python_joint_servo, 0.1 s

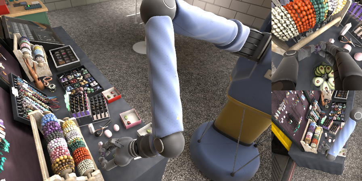R joints 119 29 -145 100 -77 -20 -52, 869 -495 796, 34 -67 -66, -89 -46 0, 10, tips 0 -16 177, 15 15 178, -15 18 179. Torso joints 489. Camera 1022 -196 1486, -56 -45 -69, -62 78 0
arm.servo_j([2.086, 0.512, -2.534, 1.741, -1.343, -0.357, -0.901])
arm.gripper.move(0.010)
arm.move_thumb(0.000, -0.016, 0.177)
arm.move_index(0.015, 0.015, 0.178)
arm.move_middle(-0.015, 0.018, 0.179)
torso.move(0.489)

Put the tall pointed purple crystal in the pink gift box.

arm.servo_j([2.129, 0.514, -2.535, 1.765, -1.358, -0.333, -0.904])
arm.gripper.move(0.000)
arm.move_thumb(0.000, -0.008, 0.174)
arm.move_index(0.015, 0.010, 0.176)
arm.move_middle(-0.015, 0.009, 0.176)
